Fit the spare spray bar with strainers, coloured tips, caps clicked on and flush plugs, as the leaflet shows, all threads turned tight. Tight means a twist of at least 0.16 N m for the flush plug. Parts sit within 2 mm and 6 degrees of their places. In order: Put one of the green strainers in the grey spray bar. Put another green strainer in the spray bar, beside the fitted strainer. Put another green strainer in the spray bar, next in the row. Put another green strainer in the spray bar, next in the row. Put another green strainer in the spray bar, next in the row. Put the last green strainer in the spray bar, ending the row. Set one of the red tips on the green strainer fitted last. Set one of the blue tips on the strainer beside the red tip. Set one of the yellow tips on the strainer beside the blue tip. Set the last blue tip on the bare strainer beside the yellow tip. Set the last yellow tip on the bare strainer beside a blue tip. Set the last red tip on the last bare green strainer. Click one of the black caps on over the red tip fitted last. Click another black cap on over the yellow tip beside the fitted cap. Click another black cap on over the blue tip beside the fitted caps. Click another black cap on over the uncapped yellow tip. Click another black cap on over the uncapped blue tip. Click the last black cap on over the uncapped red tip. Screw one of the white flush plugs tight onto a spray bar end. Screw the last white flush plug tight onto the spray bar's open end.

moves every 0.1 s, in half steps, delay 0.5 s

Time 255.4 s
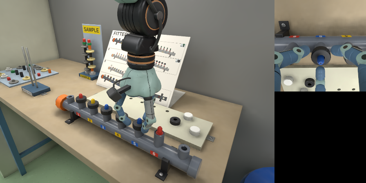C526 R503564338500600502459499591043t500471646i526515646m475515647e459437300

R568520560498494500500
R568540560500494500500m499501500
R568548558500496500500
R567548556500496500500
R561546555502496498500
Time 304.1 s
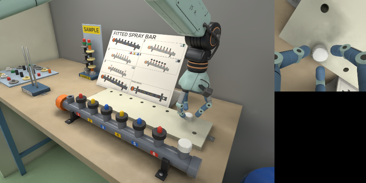C526 R547579371500600500410500544041t500472646i525514647m475514646e487481321

Rt500504500m504497500
Rt500504500i495497500m504497500
Rt500504500i495497500m504497500
Rt500504501i495497500m504498500
Rt500499500i499499499m501500500
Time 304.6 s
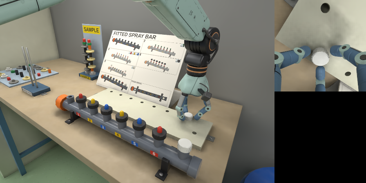C526 R547581371500600500410500544035t500475646i522513647m478513646e487481322

Rt500503499i495497497m505498498
Rt500506497i491495495m509495496
Rt500508497i490494495m510494495
Rt500507497
Rm509495496
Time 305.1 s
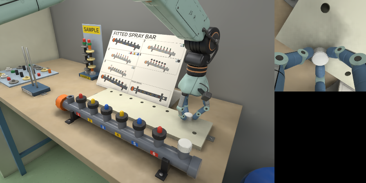C526 R547580371500600500410500544027t500478647i518510647m481511647e487481322

hold
hold
R500480500
R494462501
R468452503500494500500
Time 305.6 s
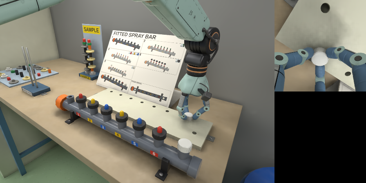C526 R547581371500600500410500544025t500479646i517509646m482510646e487481322

R436454508500484500500
R411460512500470500500
R399474511500460500500
R395480512500456502500
R395482512500456502500
R393482512498454502500
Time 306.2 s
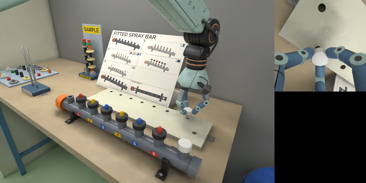C526 R543573372500600500409500541025t500479646i517509646m482510646e481471321

R391480512498454500500
R395480514500456500500
R395480514500454502500
R395482512500454502500
R395482512500456502500
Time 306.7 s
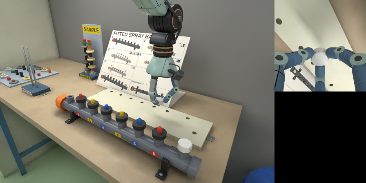C526 R515566375500600500400500504025t500479646i517510646m482510646e466455320

R395482512498456502500
R393482514498454502500
R395484514500454502500
R395486512500454502500
R397490512500456502500
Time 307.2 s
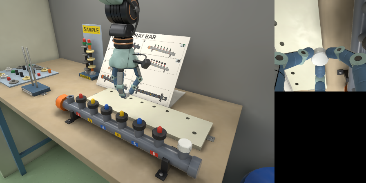C526 R486561379501600500408501461025t500479646i517510646m482510646e451445318

R405494513500456502500
R425498511500456502500i491495497
R448500507500458502500
R474500502500474502500
hold
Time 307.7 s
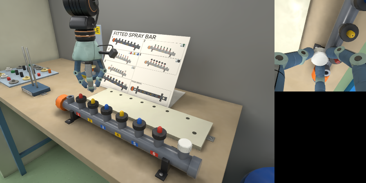C526 R457557382501600500433500426024t500479646i517509646m482510646e438440316

hold
hold
R500512500
R498524500500500500500
R500526500
